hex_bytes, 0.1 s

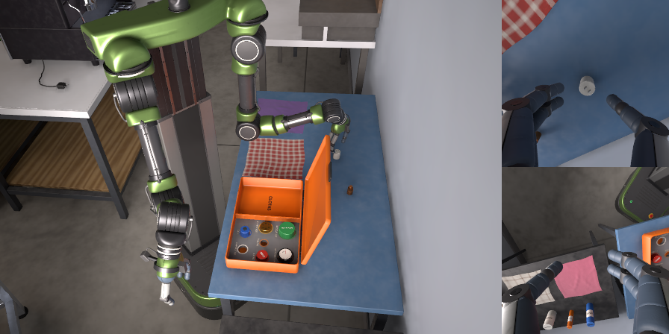R -253 1052 603, 0 100 0, 30 0 95, 66, tips 0 -42 145, 12 41 147, -12 40 146. L 321 1255 1393, -1 100 0, 74 1 68, 62, tips 0 40 145, 12 -39 146, -12 -40 147. Base. Camera 1334, -3 70 71, 100 5 0

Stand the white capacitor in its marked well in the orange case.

8008008008008008007A180080080080080080080080080080080080080080080080B800800800800800800800800800800800800
